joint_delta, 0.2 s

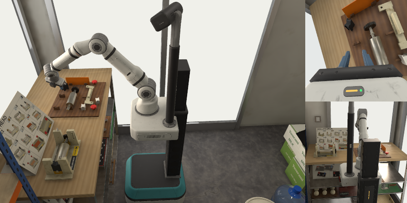R joints 5 36 89 -37 51 125, 674 -156 148, 12 -48 -87, -94 23 -25, 38. Torso joints 556. Base. Camera 84 1231 1099, -4 -78 -62, -100 4 1

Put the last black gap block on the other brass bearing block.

R559597342566627461500 B500500500
